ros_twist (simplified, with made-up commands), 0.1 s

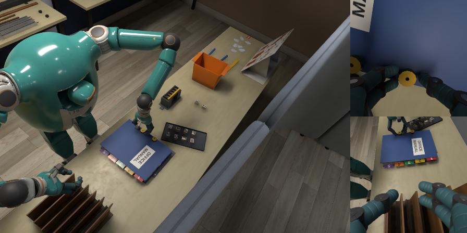R 399 -257 270, 0 68 -73, 100 -5 -4, 29, tips 0 -24 145, 12 23 146, -12 23 146. L 363 186 54, 1 0 -100, -98 -21 -1, 29, tips 0 23 145, 12 -23 146, -12 -23 147. Base. Camera 811 -409 1152, -26 56 -78, 80 58 15

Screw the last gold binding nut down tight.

right_twist: {linear: {x: 0.000, y: 0.000, z: 0.000}, angular: {x: 0.00, y: 0.00, z: 0.00}}
right_gripper: {position: 0.029}
right_thumb: {thumb_x: 0.000, thumb_y: 0.000, thumb_z: 0.000}
right_index: {index_x: 0.000, index_y: 0.000, index_z: 0.000}
right_middle: {middle_x: 0.000, middle_y: 0.000, middle_z: 0.000}
left_twist: {linear: {x: 0.013, y: -0.004, z: 0.004}, angular: {x: 0.00, y: 0.01, z: 2.18}}
left_gripper: {position: 0.029}
left_thumb: {thumb_x: 0.000, thumb_y: 0.000, thumb_z: 0.000}
left_index: {index_x: 0.000, index_y: 0.000, index_z: 0.000}
left_middle: {middle_x: 0.000, middle_y: 0.000, middle_z: 0.000}
cmd_vel: {linear: {x: 0.000, y: 0.000}, angular: {z: 0.00}}
